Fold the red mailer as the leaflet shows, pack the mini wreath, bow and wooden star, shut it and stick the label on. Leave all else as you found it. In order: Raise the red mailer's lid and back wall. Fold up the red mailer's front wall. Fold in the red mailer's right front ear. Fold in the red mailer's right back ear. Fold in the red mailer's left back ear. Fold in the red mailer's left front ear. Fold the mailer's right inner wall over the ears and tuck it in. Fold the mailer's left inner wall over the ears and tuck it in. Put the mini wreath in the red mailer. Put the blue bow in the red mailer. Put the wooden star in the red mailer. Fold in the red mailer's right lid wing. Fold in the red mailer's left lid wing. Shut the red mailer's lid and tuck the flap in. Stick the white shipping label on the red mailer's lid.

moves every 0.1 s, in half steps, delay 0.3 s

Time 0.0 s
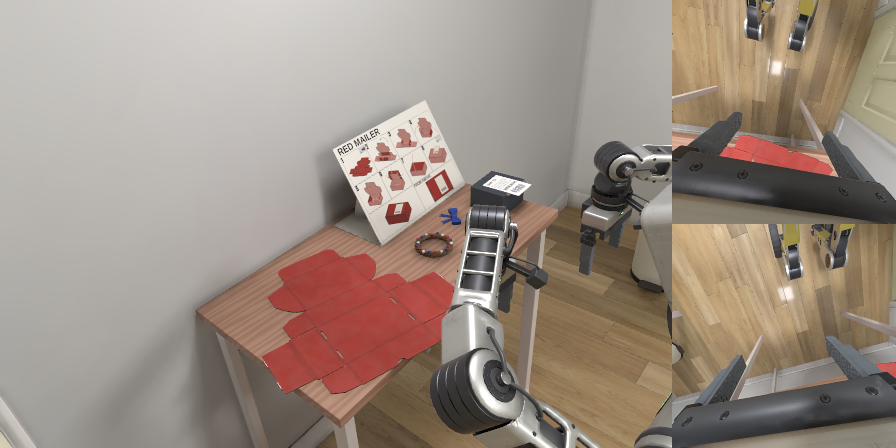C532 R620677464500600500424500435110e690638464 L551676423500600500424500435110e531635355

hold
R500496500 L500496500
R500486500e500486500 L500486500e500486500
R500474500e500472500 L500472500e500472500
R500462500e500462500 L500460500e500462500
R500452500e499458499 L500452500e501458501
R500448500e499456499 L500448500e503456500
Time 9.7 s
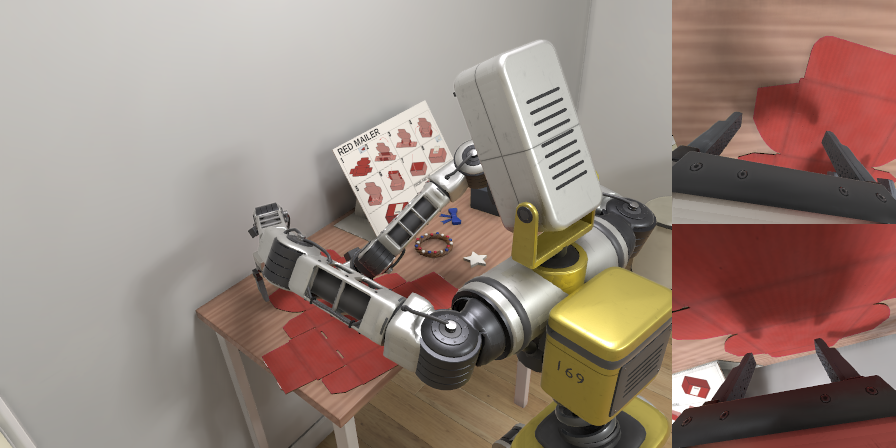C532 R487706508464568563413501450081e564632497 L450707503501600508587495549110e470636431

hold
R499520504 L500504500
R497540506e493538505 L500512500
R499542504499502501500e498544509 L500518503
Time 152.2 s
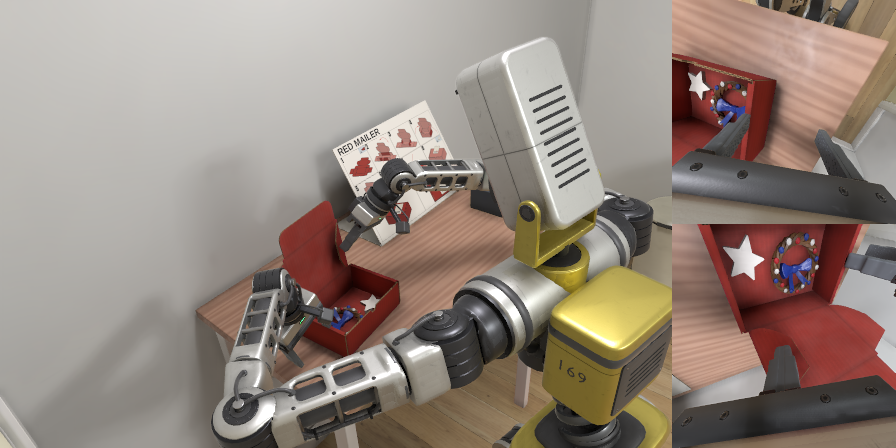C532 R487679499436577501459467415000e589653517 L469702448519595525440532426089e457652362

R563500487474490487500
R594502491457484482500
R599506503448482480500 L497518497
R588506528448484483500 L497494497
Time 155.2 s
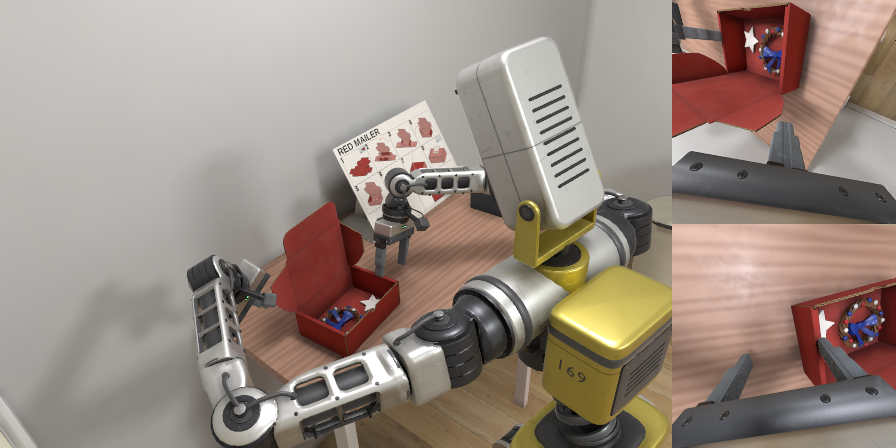C532 R515702504482596477441471425091e596657519 L447679458523579556440557445000e457650360

hold
hold
L497500503
hold
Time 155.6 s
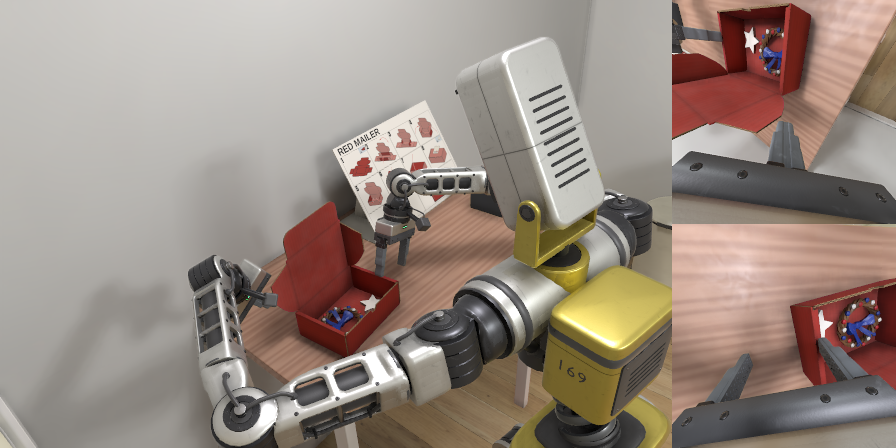C532 R515702504480595475441468425091e597658519 L448680458523579556440557445000e457650360

hold
L496502502
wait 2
L505502510
L512502514
L520500505
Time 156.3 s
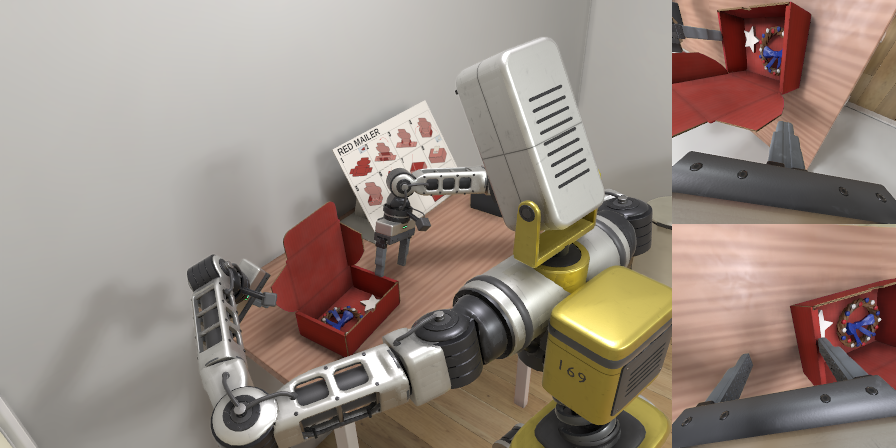C532 R515702504480595475441468425091e597658519 L447679458523579557440557445000e457650361

L526500492
L532500488
L536500492
L543500501501500501500
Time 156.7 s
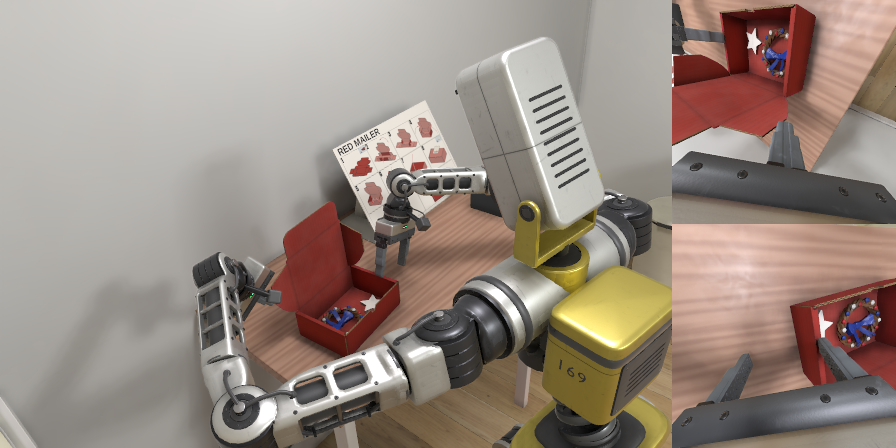C532 R515702504480595475441468425091e597658519 L450679460524579556440557445000e457651361

L547500510503500503500
L547500523503500508500
L542500537504498517500
L534500549505496524500e486498533
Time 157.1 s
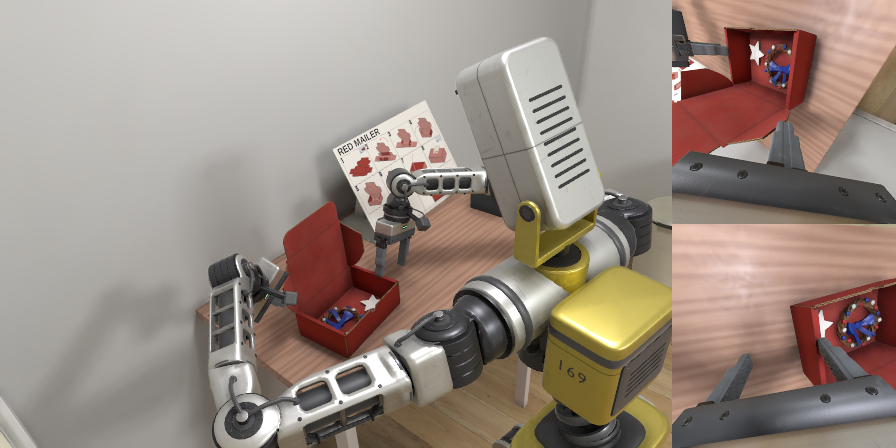C532 R515702504480595476441469425091e597658519 L458679457522579557439557445000e459650357

L524500557507496528500
L512500562506492535500
L499502564505488542500
L488502562505486545500
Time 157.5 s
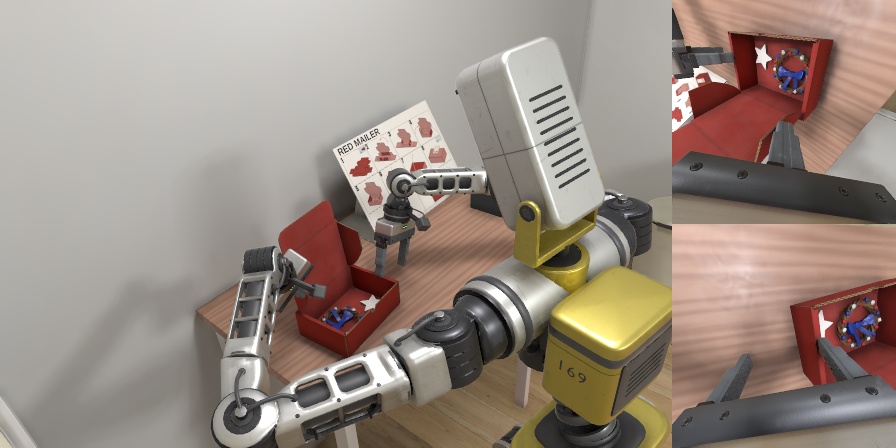C532 R515702504480595476441468425091e597658519 L467678463513579559434551445000e457650360

L478502561505484542500
L470506557505486537500
L470508543504488525500
L497504494500498500500
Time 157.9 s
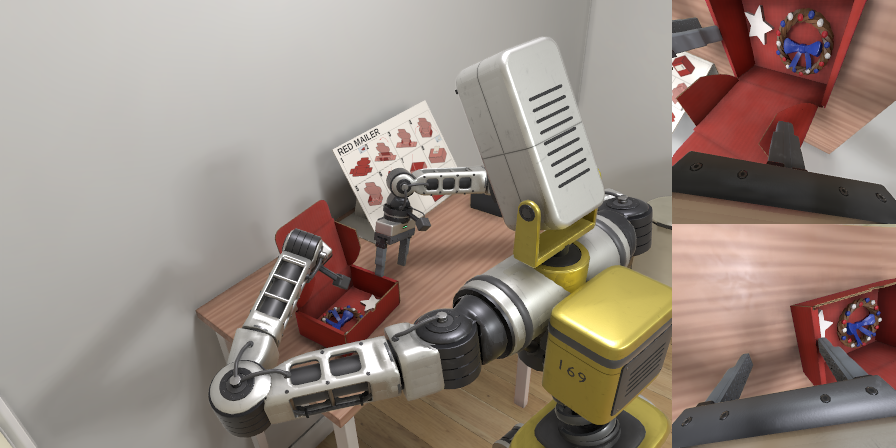C532 R515702504480595475441468425091e597658519 L468678476485577562426533442000e454651375

L525498442494510473500
L529498411491516454500
L518502403491518444500
L494502411494516446500
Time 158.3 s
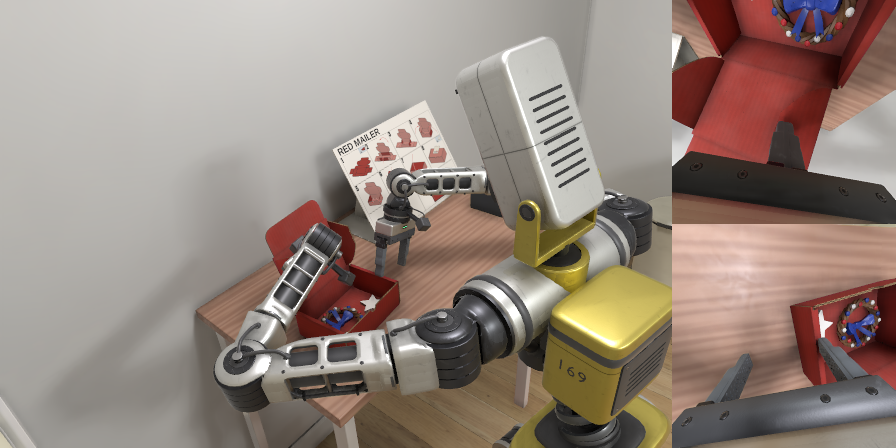C532 R515702504480595475441468426091e597658519 L464679483468572562426522437000e453652383

L475494423493506456536
L488454438477478466500
L510414456458450475540
L513394485449434481531e470460611
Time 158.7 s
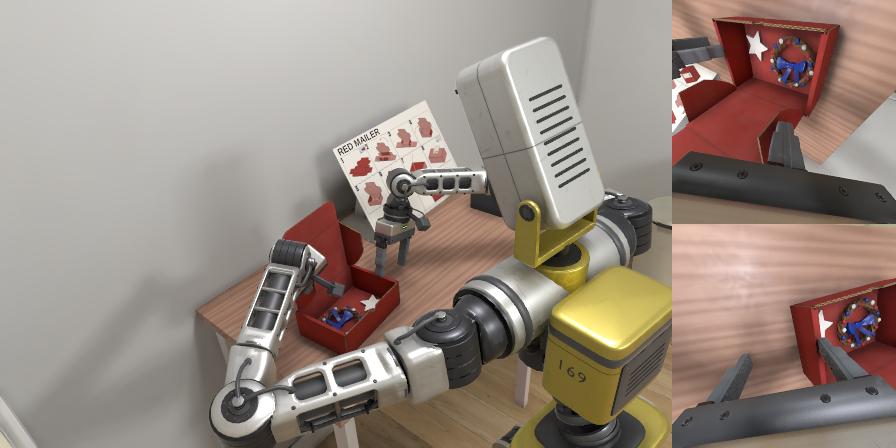C532 R515702504480595475441468425091e597658519 L468679465499580560430542443000e457649361

L501396517451428486529e475440642
L483414558461434492500e491430651
L472434591472442499506e513414638
L466452607479450503500e532404620
